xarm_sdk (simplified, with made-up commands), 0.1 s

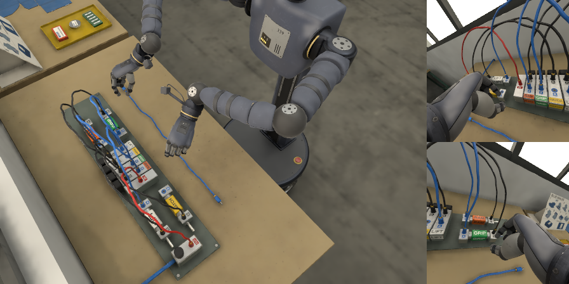R 625 -257 148, 27 16 -95, 87 -47 17, 8, tips 15 31 125, 15 63 125, 7 43 74, -10 41 65, -21 40 59. L 636 63 153, 32 -11 -94, -78 -59 -19, 7, tips 15 -31 124, 16 -63 125, 6 -43 74, -10 -40 66, -22 -39 60. Base. Camera 906 605 1155, -35 -40 -85, -78 63 2
right.set_servo_cartesian([624.8, -257.4, 148.1, 170.1, -15.1, 64.0])
right.set_gripper_position(67)
right.move_thumb(15.1, 30.6, 124.7)
right.move_index(15.2, 62.8, 125.4)
right.move_middle(6.6, 43.4, 74.0)
right.move_ring(-10.0, 40.8, 65.2)
right.move_little(-21.3, 39.7, 58.7)
left.set_servo_cartesian([636.1, 62.7, 153.1, -168.4, -15.7, -55.9])
left.set_gripper_position(61)
left.move_thumb(15.0, -31.2, 124.3)
left.move_index(15.6, -63.1, 125.4)
left.move_middle(6.2, -43.2, 74.1)
left.move_ring(-10.3, -40.3, 66.2)
left.move_little(-21.7, -39.0, 59.9)
base.move(0.0, 0.0, 0.0)

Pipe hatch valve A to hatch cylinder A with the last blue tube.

right.set_servo_cartesian([610.3, -276.8, 150.4, 169.8, -6.9, 67.6])
right.set_gripper_position(68)
right.move_thumb(15.2, 30.7, 124.7)
right.move_index(15.1, 62.6, 125.3)
right.move_middle(6.6, 43.5, 74.4)
right.move_ring(-10.0, 40.0, 65.8)
right.move_little(-21.3, 38.7, 59.7)
left.set_servo_cartesian([617.9, 88.5, 152.5, -167.5, -7.1, -60.6])
left.set_gripper_position(63)
left.move_thumb(15.1, -30.7, 124.1)
left.move_index(15.5, -63.1, 125.3)
left.move_middle(6.1, -43.1, 74.1)
left.move_ring(-10.3, -40.3, 66.3)
left.move_little(-21.0, -39.1, 59.2)
